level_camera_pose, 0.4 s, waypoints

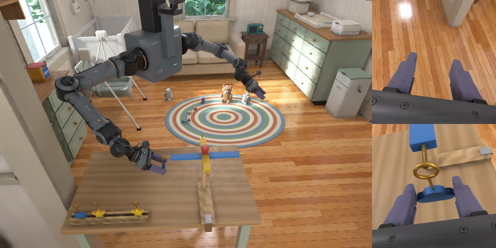R -123 772 754, 82 57 3, 4 0 -100, 56. L 491 780 1393, 74 63 -22, -29 0 -96, 52. Base. Camera 937, -2 58 81, 100 3 0
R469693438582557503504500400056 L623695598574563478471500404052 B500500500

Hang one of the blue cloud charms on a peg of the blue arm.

R475695439582557503504500400046
